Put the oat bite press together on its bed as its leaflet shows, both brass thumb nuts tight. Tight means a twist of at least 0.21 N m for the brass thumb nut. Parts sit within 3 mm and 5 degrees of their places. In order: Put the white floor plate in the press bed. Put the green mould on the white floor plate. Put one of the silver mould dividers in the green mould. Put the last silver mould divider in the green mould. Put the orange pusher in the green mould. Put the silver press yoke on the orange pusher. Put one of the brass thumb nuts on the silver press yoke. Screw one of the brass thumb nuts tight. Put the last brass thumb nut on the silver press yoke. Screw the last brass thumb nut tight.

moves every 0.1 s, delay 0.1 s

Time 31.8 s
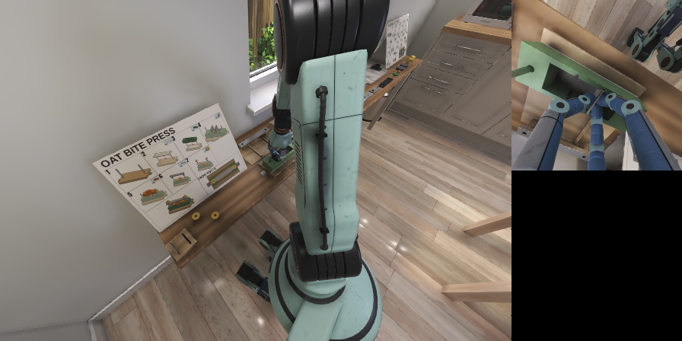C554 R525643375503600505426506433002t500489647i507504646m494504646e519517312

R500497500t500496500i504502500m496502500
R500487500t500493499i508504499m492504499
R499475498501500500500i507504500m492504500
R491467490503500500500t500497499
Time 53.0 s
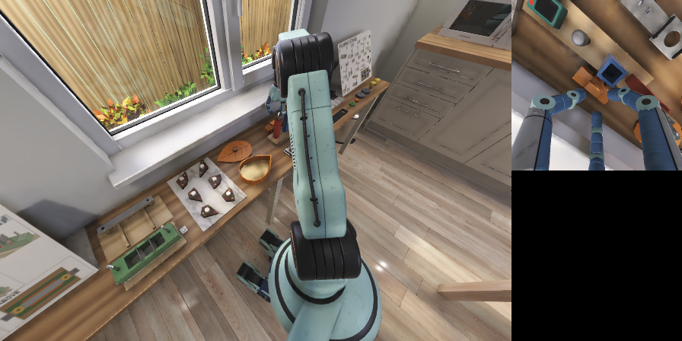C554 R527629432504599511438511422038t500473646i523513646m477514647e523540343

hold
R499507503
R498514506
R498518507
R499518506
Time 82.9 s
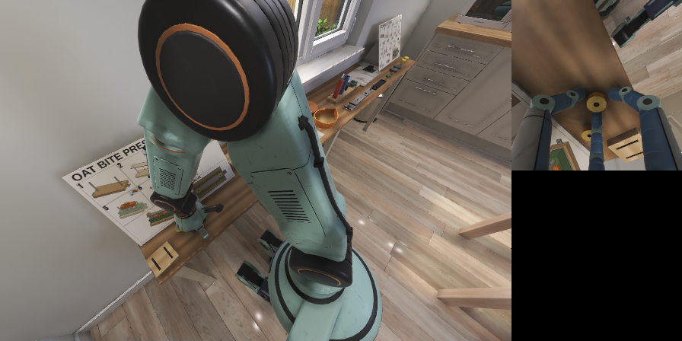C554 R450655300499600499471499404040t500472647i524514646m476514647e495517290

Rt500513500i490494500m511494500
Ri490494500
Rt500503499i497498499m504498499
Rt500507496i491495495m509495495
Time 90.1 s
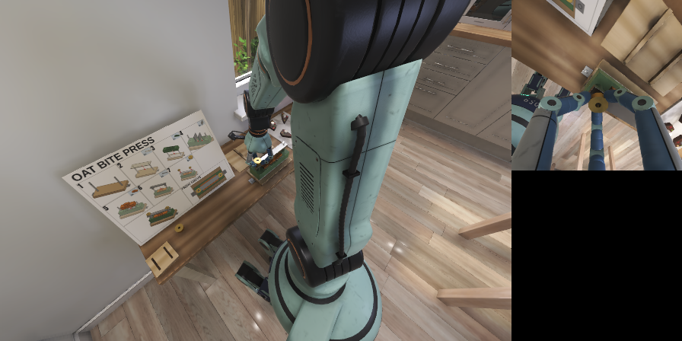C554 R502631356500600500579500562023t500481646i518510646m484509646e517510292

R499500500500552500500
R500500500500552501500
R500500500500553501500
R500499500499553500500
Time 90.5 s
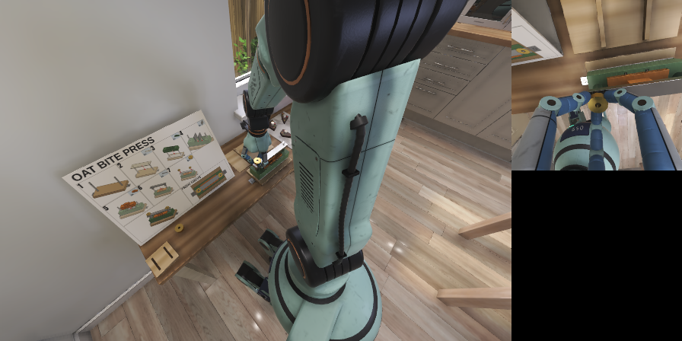C554 R502631356499600500599501487023t500481646i518510646m483509646e517510292

R500500500499553500500
R500500500500552500500t501511496m514493493
R500499500500548500500
R500500500500530500500
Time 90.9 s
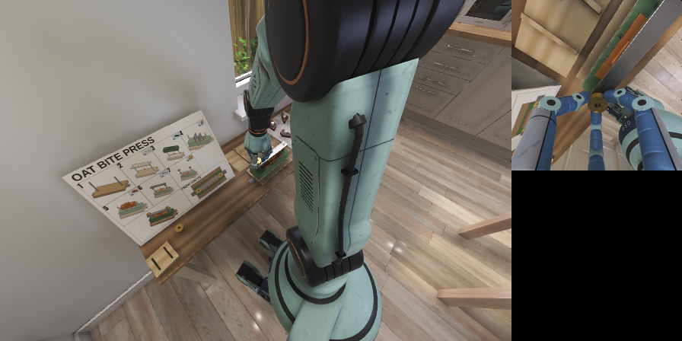C554 R502631356499600499560500420023t500481646i518510645m483508646e517510293

R500500500500511500500
hold
hold
R500500500500498500500t501509496i487494494m511495495
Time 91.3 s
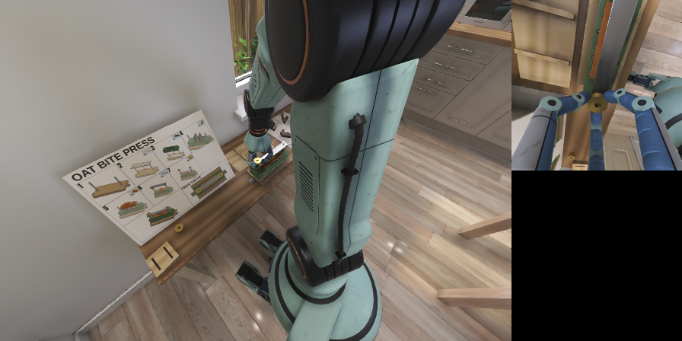C554 R502631357499600500545500411023t500481646i518510645m483509646e517510293

R500500500500493500500t500503499i496498499m504498499
R500499499500475500500t500499500i501500500m499500500
R500499499500456500500t500496500i503501500m498502500
R500500500500448499500t500495500i504502500m496503500
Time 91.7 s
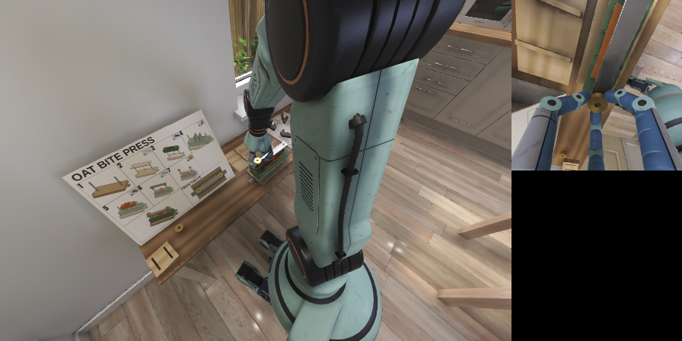C554 R502630356499600499567500426026t500480647i519511646m481508646e517510293

R500500500501446500500t500491500i507503500m494506500
R500499500500445500500t500494500i507504500
R501499500500446500500i503501500
R501499500500445500500
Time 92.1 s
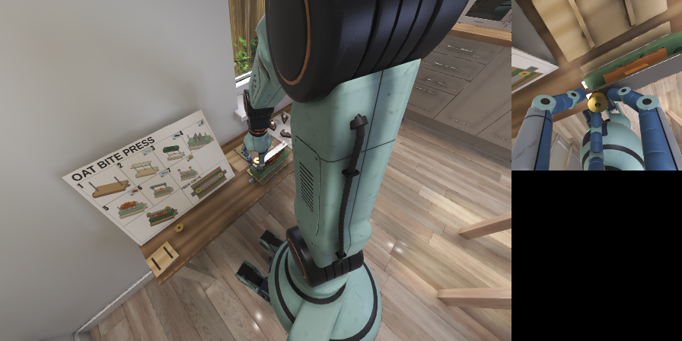C554 R502630356500600499600500499041t500472647i526515646m476514646e517510293

R501499500500446500500
R500499500500446500500
R500500500500446500500i499500501
R500500500501446500500
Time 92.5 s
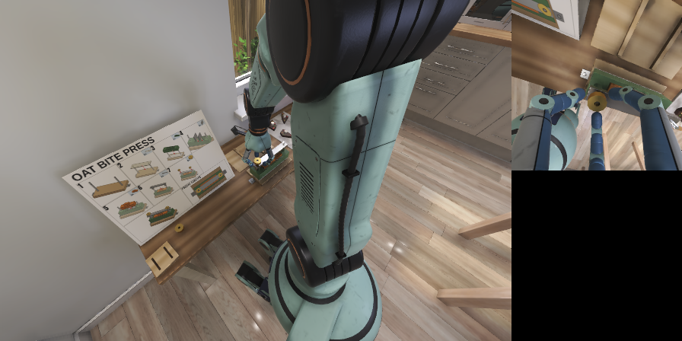C554 R502630356500600499569501573041t500472647i525514646m475514646e517510292

R500500500500446500500
R500499500500445500500
R500500500500445500500
R501500500500446500500
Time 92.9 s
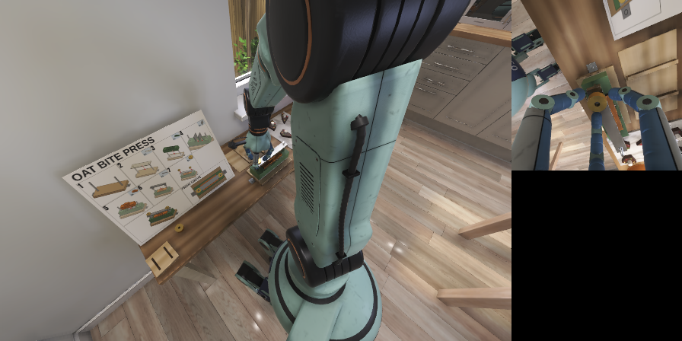C554 R502630356500600500494500600041t500472647i525514647m475514646e517510292

R500500500500446500500
R500500500500445500500
R500500500500446500500
R500500500501446500500
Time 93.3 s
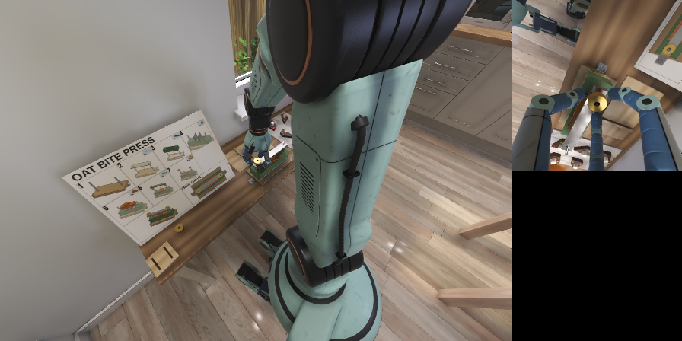C554 R502630356499600499422500563041t500472647i525514647m475514646e517510292

R500500500501447500500
R500500500500446500500
R500500500500446500500
R500500500500446500500
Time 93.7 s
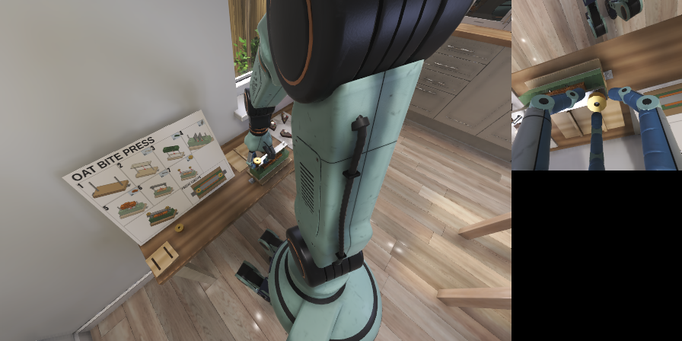C554 R502630356499600499401499486041t500472647i525514647m475514646e517510292

R500500500501446499500
R500500500501445500500
R500500500500446500500
R500500500500446500500
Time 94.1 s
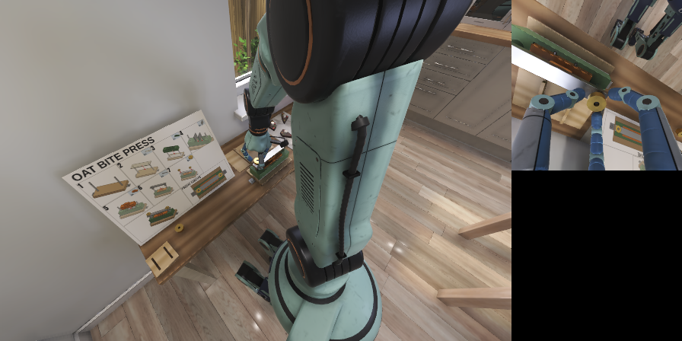C554 R502630356499600499443499418041t500472647i525514647m475514646e517510292

R500500500500449500500
R500500500501468500500
hold
R500500500500499500500
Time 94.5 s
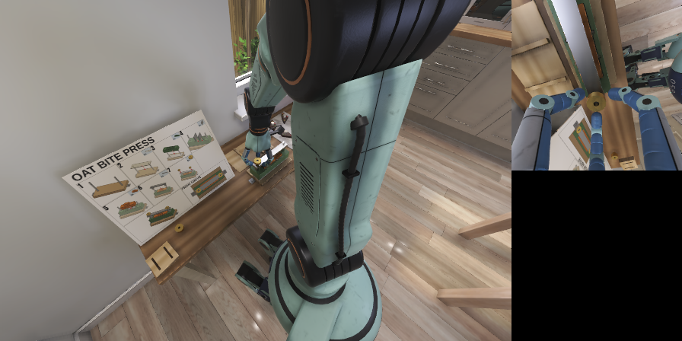C554 R502630356499600500498500400041t500472647i525514647m475514646e517510292

hold
R500500500t500506500i494497500m505497500
R500500500500502500500t500512500i489494500m510494500
R500500500500504500500t500512500m510494500
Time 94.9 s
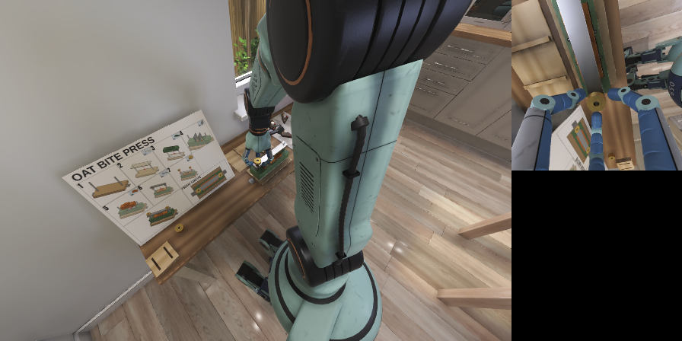C554 R502630356499600499497499400031t500477647i520512647m479512647e517510292

R500500500500506500500t500505500i495497499m504498500
R500500499500511500500t500503498i496497497m503498498
R500500499500528500500t500509495i488493493m511493494
R500500500500546500500t500515492i481490489m517489490
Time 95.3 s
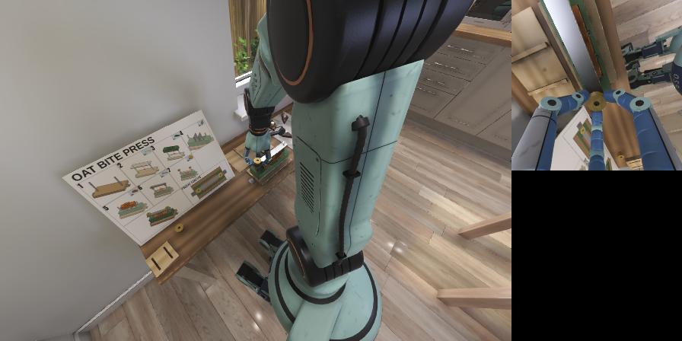C554 R502630356499600500474500403025t500480647i517509647m482511647e517510292

R500500500499554500500t500517492i480489489m518489489
R500500500499555500500m518489490
R500499500500555500500
R500499499500554500500t500515493
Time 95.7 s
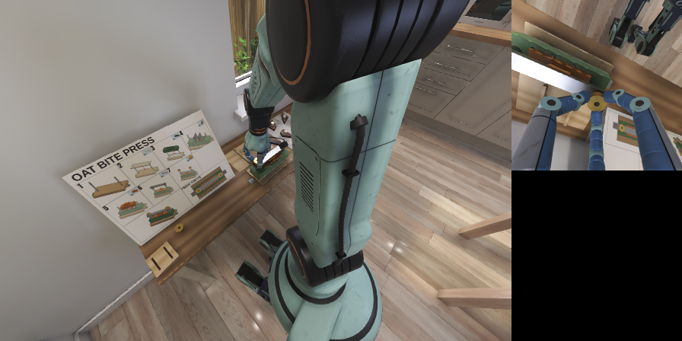C554 R502630356500600500411500454023t500481646i517509646m483510646e517510292

R500500499500554500500
R500500500500556500500
R500499500500555501500
R500499500499555501500
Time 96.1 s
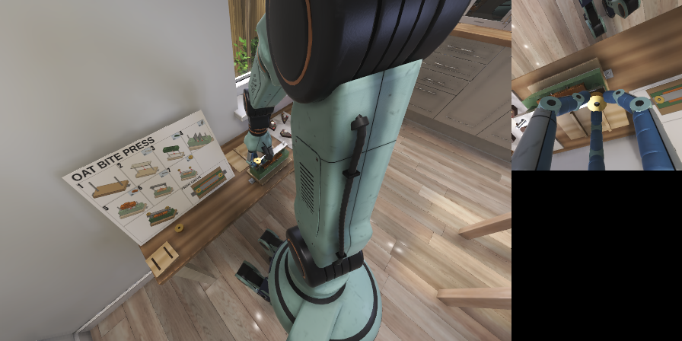C554 R502630356500600500406500535023t500481646i517509646m483510646e517510292

R500500500499555500500
R500500499500555500500
R500499499500555500500
R500499500500556500500
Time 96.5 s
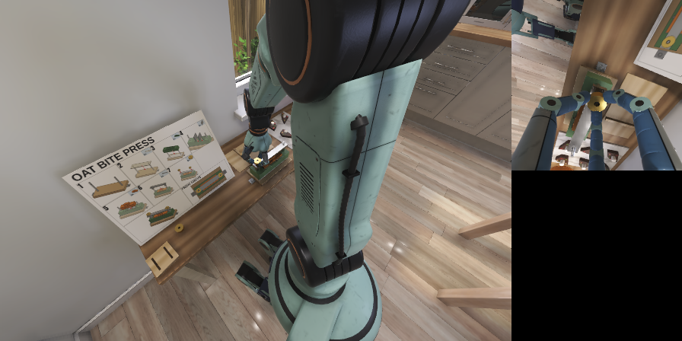C554 R502630356500600499463500593023t500481646i517510647m483510646e517510292

R500500500500555500500
R500500500500555500500
R500499500500555501500
R500499500500555501500
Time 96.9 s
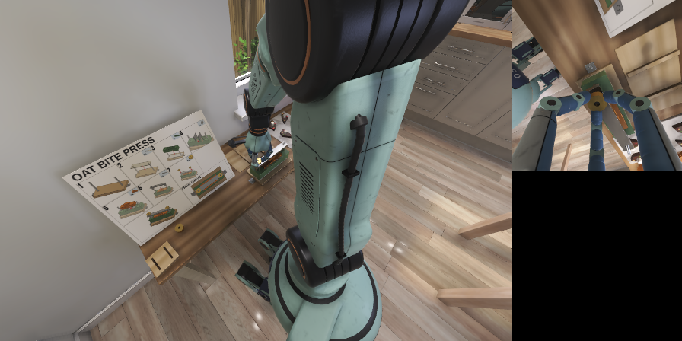C554 R502630356500600499543501590023t500481646i517510647m483510646e517510292

R500500500500556500500
R500500500500556500500
R500499500500555500500
R500499500499555500500
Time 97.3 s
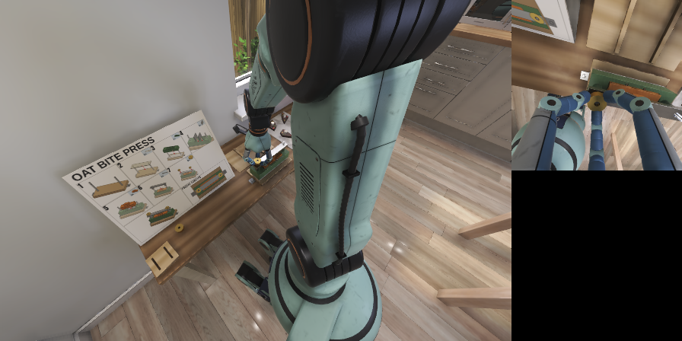C554 R502630356500600500596500528023t500481646i517509647m483510646e517510292

R500500500499556500500
R501500500500556500500
R501499499500554500500
R500499499500554500500
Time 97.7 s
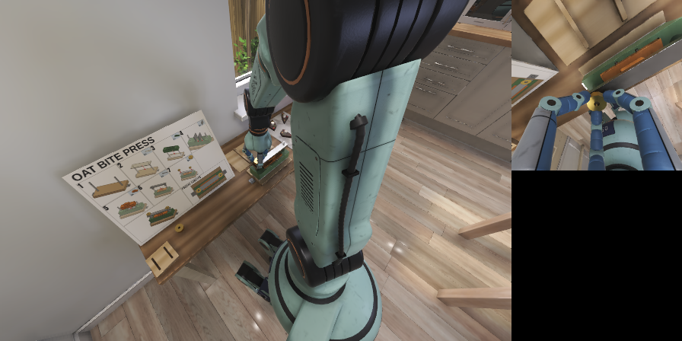C554 R502630356499600499585500447023t500481646i517509647m483509646e517510292

R500500500500550500500
R500500500500543500500
R501499500500526500500
hold
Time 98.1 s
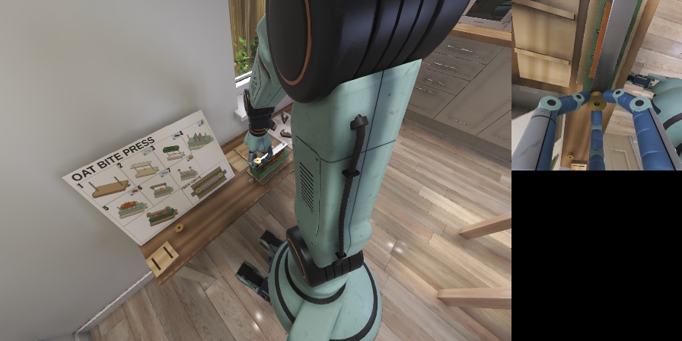C554 R502630356500600500540500408023t500481646i517509647m483509646e517510292

hold
hold
R500500499500498500500t500508497i490494495m509495496
R500500499500493500500t500501500i499500500m501500500
R501499500500474500500t500498500i502501500m498501500
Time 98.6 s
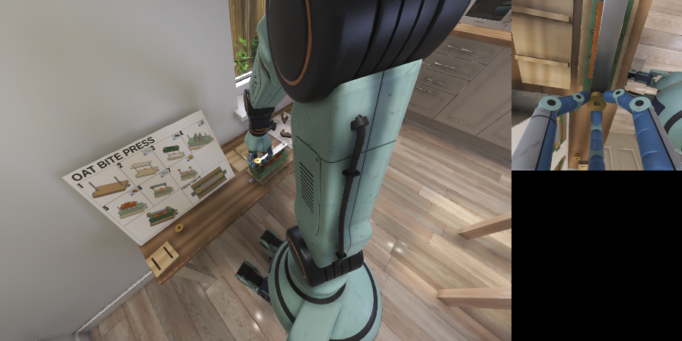C554 R502630356500600500541500409024t500480647i517509647m482509646e517510292

R500500500500455500500t500496500i504502500m497502500
R500500500500446500500t500492499i508504499m494505499
R500500500500445500500i508504500m494504500
R500500500500445500500t500496500i505503500m496503500
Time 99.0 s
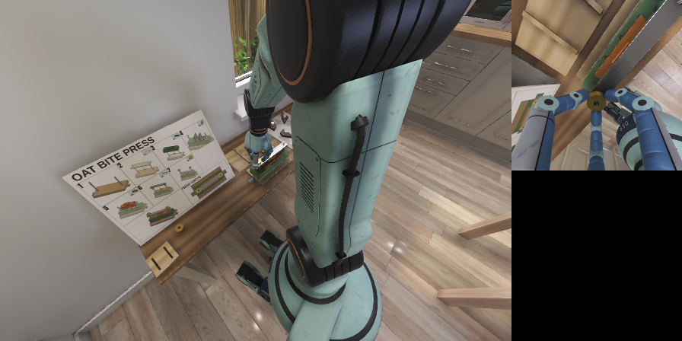C554 R502630356499600499588500453035t500474647i522513646m478512646e517510292

R500500500500445500500i502501500
R500500500501445500500
R500500500501445500500i499500500
R500500500500445500500
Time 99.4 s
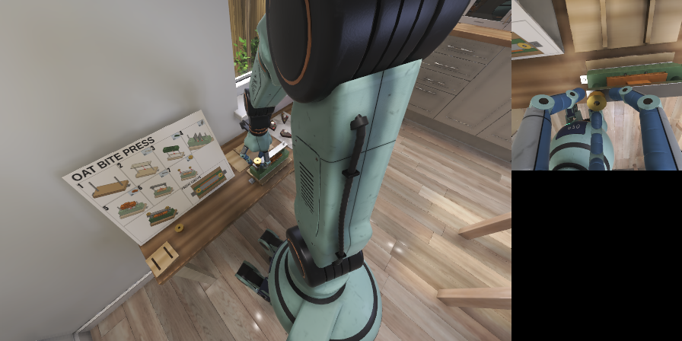C554 R502630356499600500594501534041t500472647i525514647m475514646e517510292

R500500500500445500500
R500500500500445500500
R500500500500445500500
R500500500500445500500
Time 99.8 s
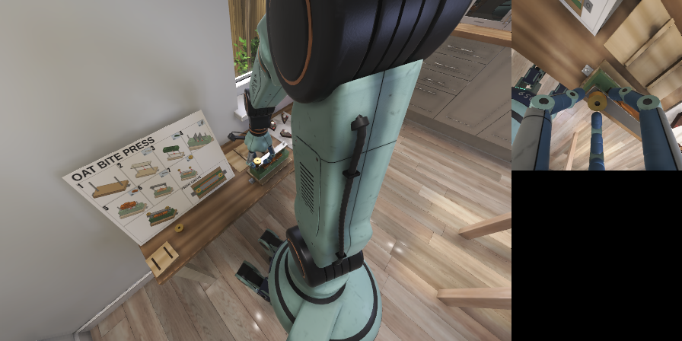C554 R502630356499600499538501592041t500472647i525515647m475514646e517510292

R500500500500445500500
R500500500501446500500
R500500500501446500500
R500500500500445499500
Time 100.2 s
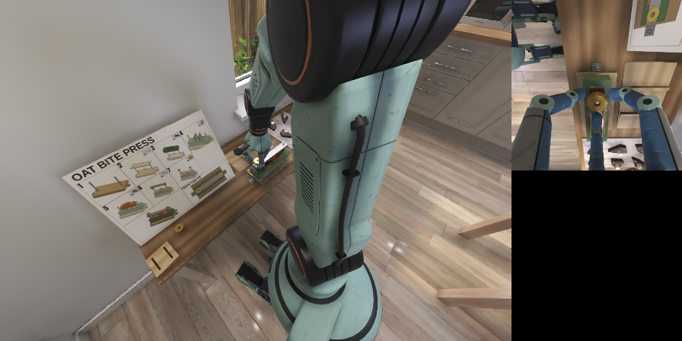C554 R502630356499600500457500590041t500472647i525515647m475514646e517510292

R500500500500445499500
R500500500500445500500
R500500500500445500500
R500500500500445500500
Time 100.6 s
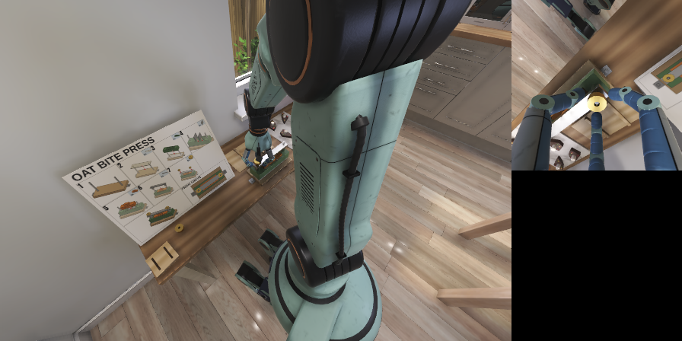C554 R502630356499600499404500529041t500472647i525515647m475514646e517510292

R500500500500446500500
R500500500500446500500
R500500500501445500500
R500500500501445500500
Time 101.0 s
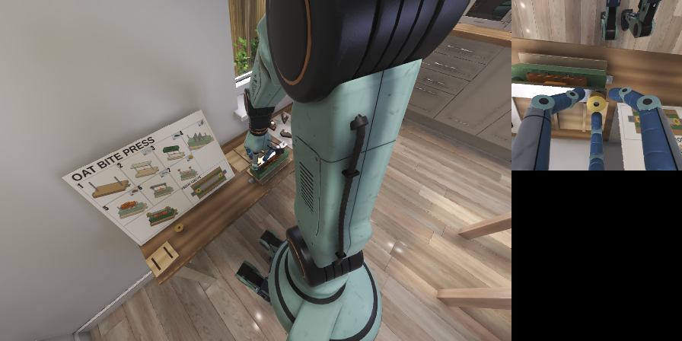C554 R502630356499600499414499448041t500472647i525515647m475514646e517510292

R500500500500446500500
R500500500500446500500
R500500500501449500500
R500500500501468500500
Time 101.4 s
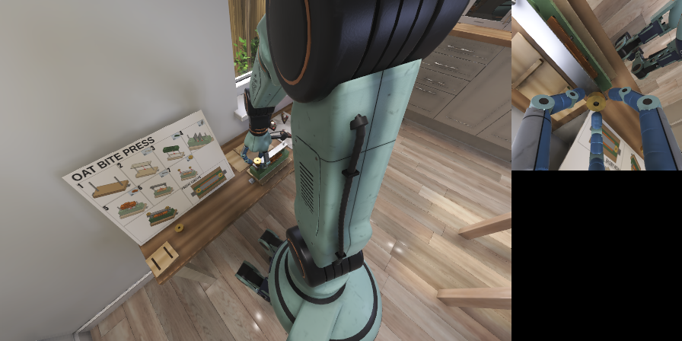C554 R502630356499600499479499402041t500472647i525515647m475514646e517510292

R500500500500489500500
hold
hold
R500500500500502500500t500506500i495497500m504498500
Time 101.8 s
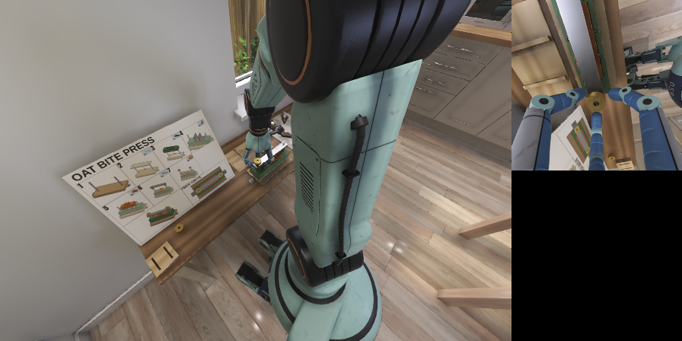C554 R502630356499600499498499400041t500472647i525515647m475514646e517510292

R500500500500504500500t500512500i490494500m510495500
R500500500500506500500t500512500i490494500m510495500
R500500500500511500500t500506500i495497500m508495500
R500500499500528500500i498499499m501499500
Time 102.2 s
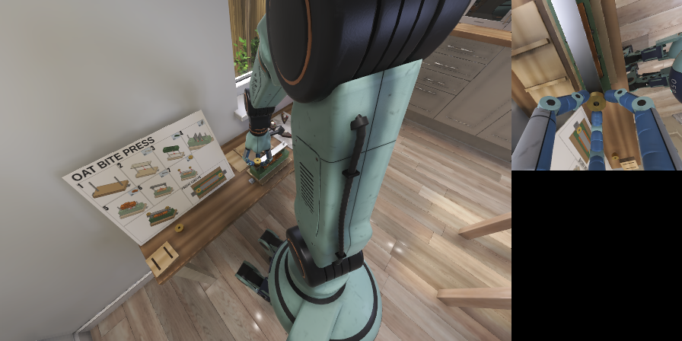C554 R502630356499600500491499400025t500480648i518510648m482511647e517510292

R500501499500546500500t500508496i491495495m507494496
R500501500499553500500t500514493i484491491m514490491
R500500500499555500500t500517491i480489489m518488489
R500500500500555500500i481489489
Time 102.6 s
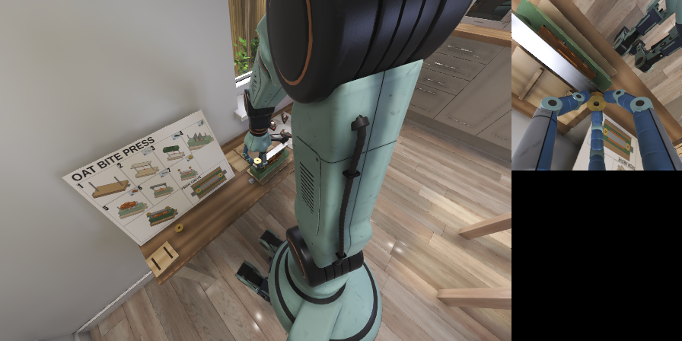C554 R502630356499600499430499429023t500481647i517510646m483511646e517510292

R500500500500555500500
R500500500499555500500
R500500500499555500500
R500499500500555500500
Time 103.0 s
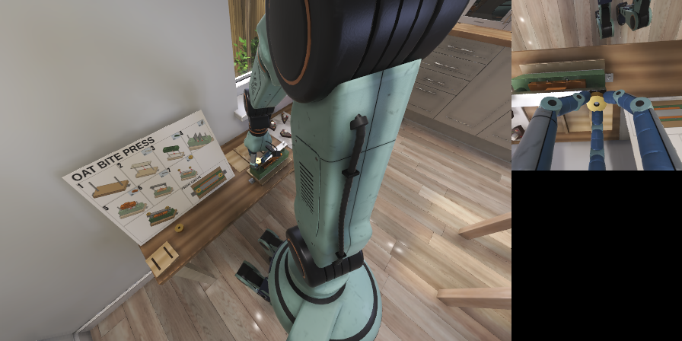C554 R502630356500600499400500504023t500481647i516510646m484511646e517510293

R500499500500556500500
R501500500500555500500
R501500500500555500500
R500499500500555500500
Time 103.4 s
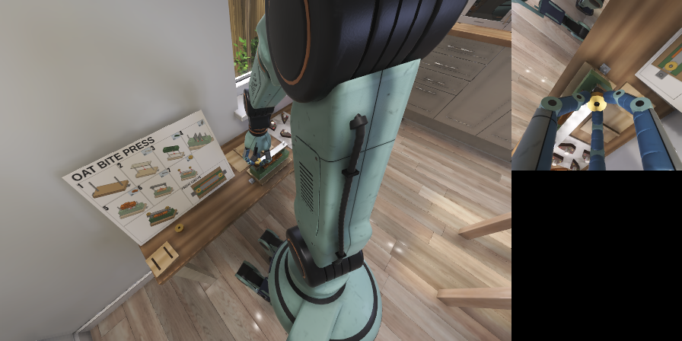C554 R502630356500600500436500577023t500481646i516510646m484511646e517510292

R500499500500555501500i482488489m516487489
R501500500500555501500
R501500499500555500500
R500499499499555500500
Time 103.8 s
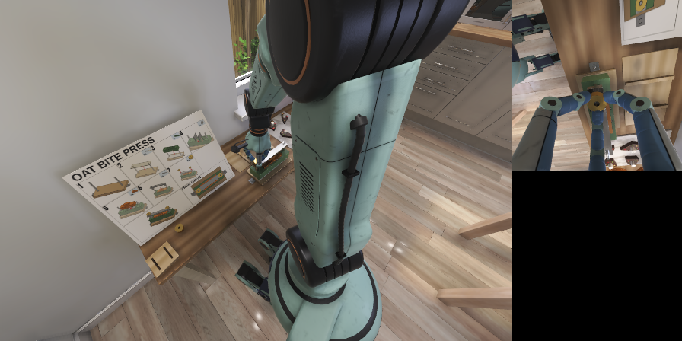C554 R502630356499600500514500599022t500481647i517510646m484511646e517510292

R500499499500555500500m515487490
R501500499500555500500
R501499499500556500500
R500499499500556500500
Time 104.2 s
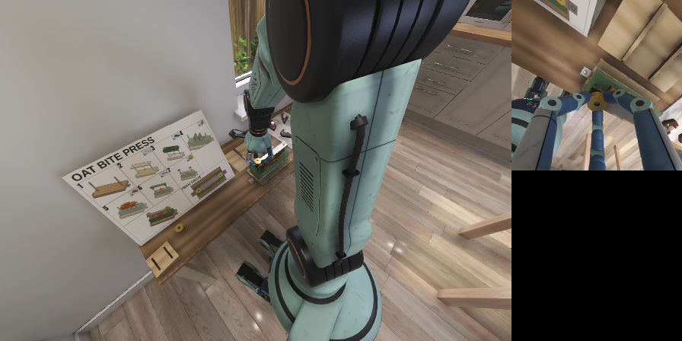C554 R502630356500600500583501556023t500481647i517510646m484511646e517510292

R500500499500554500500
R500499499499555500500
R500499500499555500500
R500500499500555500500m514486490
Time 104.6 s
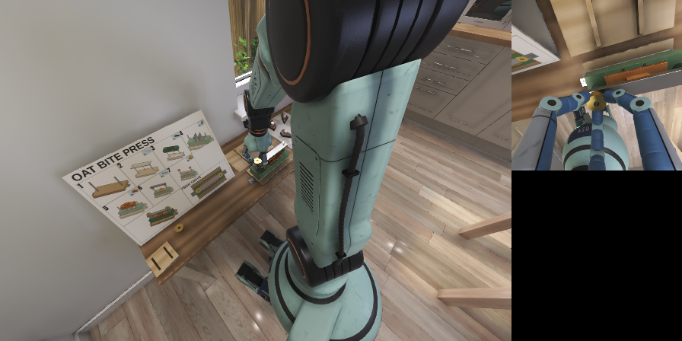C554 R502630356500600499597500476023t500481647i517510646m484511646e517510293

R500499499500555500500
R500499499500551500500
R500500500500544500500
R500499500500525500500
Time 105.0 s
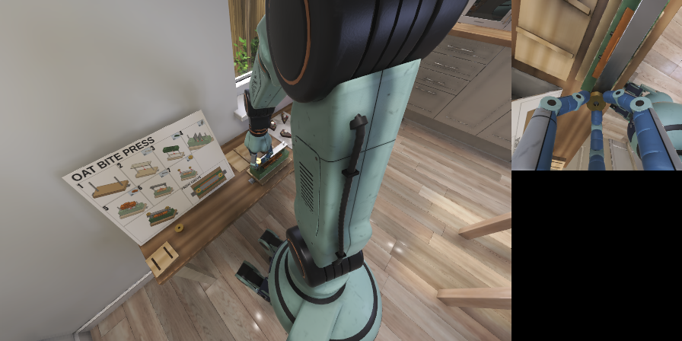C554 R502631356500600500551500414023t500480647i516510646m483510646e517510292

hold
R500499500500501500500
hold
Rt500513494i487491493m512490493
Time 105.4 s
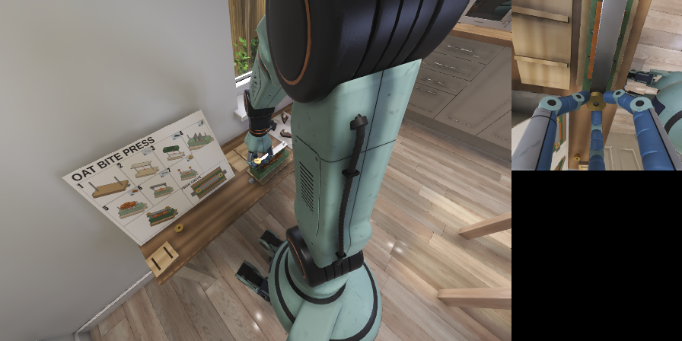C554 R502631356500600500538500408023t500480647i516510646m483510646e517510292

R500499500500498500500t500504498i496497498m504497498
R500499500500493500500t500499500i501501500m499500500
R500499500500475500500t500497500i503501500m497501500
R500500500500456500500t500495500i504502500m496503500
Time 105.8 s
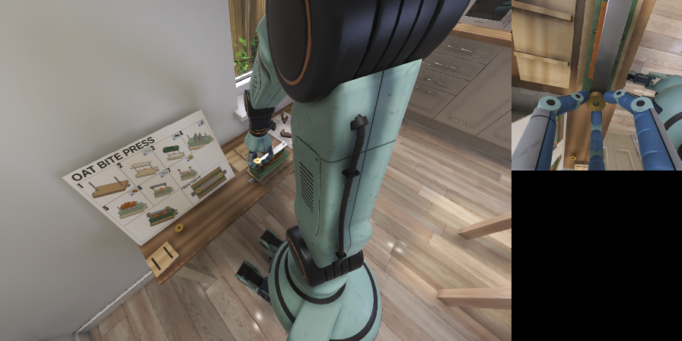C554 R502630356500600500554500416027t500478647i518512646m481510646e517510292

R500500500500446500500t500492500i508503500m493505500
R500500500500445500500m495503500
R500500500500445500500t500497499i504502500
R500500500500445500500
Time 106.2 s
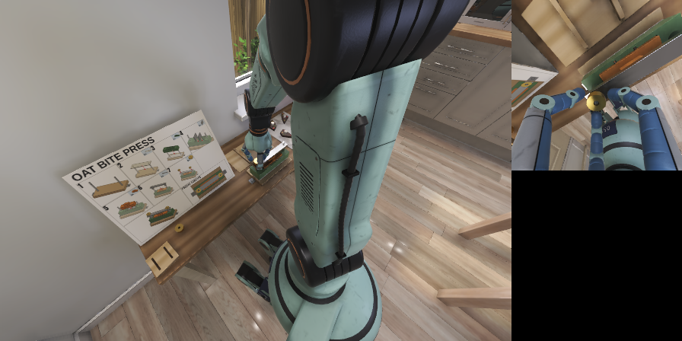C554 R502630356500600499598500482041t500471647i524514646m476514646e517510292

R500500500500446500500t500501500
R500500500500445500500
R500500500501445500500
R500500500501446500500m500501501
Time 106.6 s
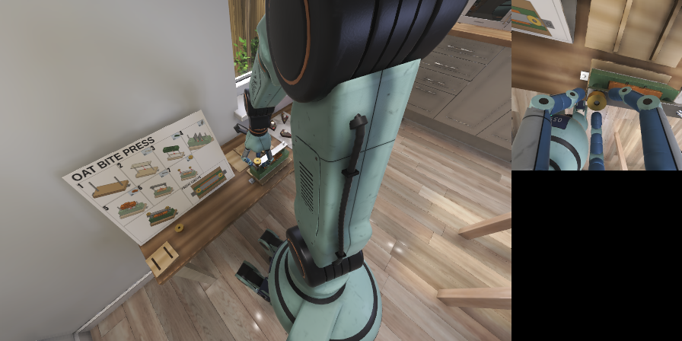C554 R502630356500600500580501561041t500472647i524514646m475514646e517510292

R500500500500445500500
R500500500500444500500
R500500500500445500500
R500500500500446500500
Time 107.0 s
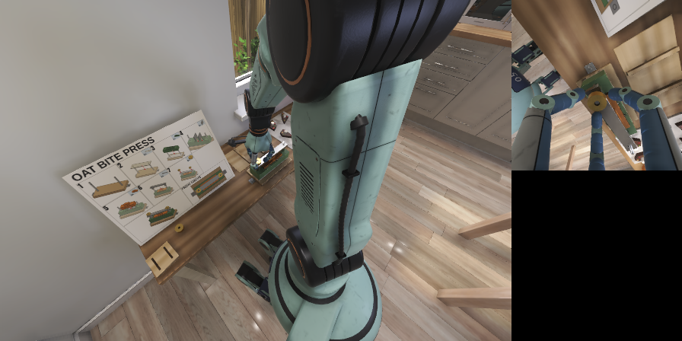C554 R502630356499600500509500600041t500472647i524514646m475515647e517510292

R500500500500445500500
R500500500500445500500
R500500500500445500500
R500500500501445500500
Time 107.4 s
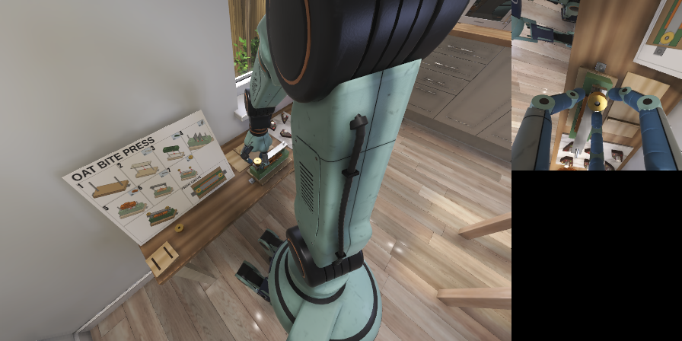C554 R502630356499600499432500574041t500472647i524514646m475515647e517510293

R500500500501444500500
R500500500500446499500
R500500500500445499500
R500500500500445500500
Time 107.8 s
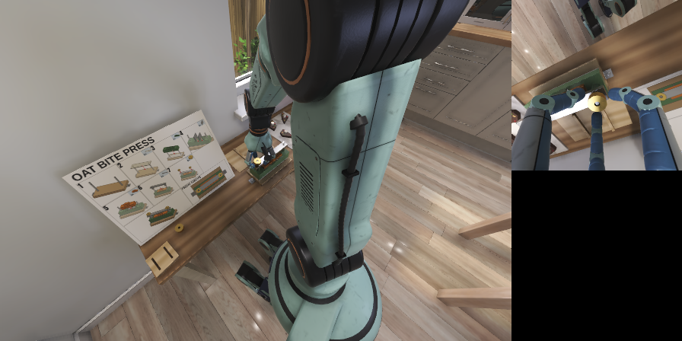C554 R502630356500600499400500498041t500472647i524514646m475515647e517510292

R500500500500446500500
R500500500501446500500
R500500500501445500500
R500500500500445500500
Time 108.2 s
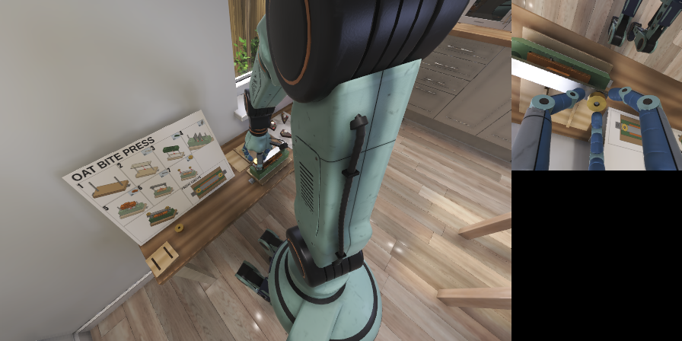C554 R502630356499600500433499425041t500472647i524514646m475515647e517510292

R500500500500445500500
R500500500500449500500
R500500500500468500500
R500500500500488500500
